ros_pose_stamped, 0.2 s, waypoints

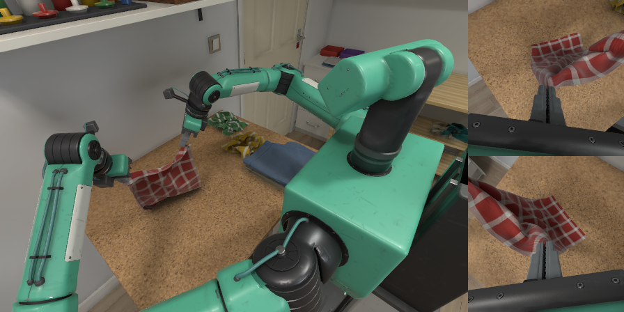R 564 99 1097, 34 33 -88, 71 -70 1, 2. L 564 313 1099, 34 -33 -88, -69 -73 1, 2. Base. Camera 22 420 1555, 52 -54 -66, -75 -67 -4
right_pose: {position: {x: 0.5641, y: 0.0991, z: 1.0965}, orientation: {x: -0.894, y: -0.375, z: -0.226, w: 0.091}}
right_gripper: {position: 0.0021}
left_pose: {position: {x: 0.5636, y: 0.3130, z: 1.0988}, orientation: {x: 0.901, y: -0.358, z: 0.226, w: 0.094}}
left_gripper: {position: 0.0020}
base: {forward: 0.0000, left: 0.0000, turn_left: 0.000}

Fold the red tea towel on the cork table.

right_pose: {position: {x: 0.5304, y: 0.1640, z: 1.1144}, orientation: {x: -0.894, y: -0.366, z: -0.238, w: 0.098}}
right_gripper: {position: 0.0000}
left_pose: {position: {x: 0.5283, y: 0.3827, z: 1.1171}, orientation: {x: 0.894, y: -0.367, z: 0.233, w: 0.104}}
left_gripper: {position: 0.0010}
base: {forward: 0.0005, left: 0.0006, turn_left: 0.000}
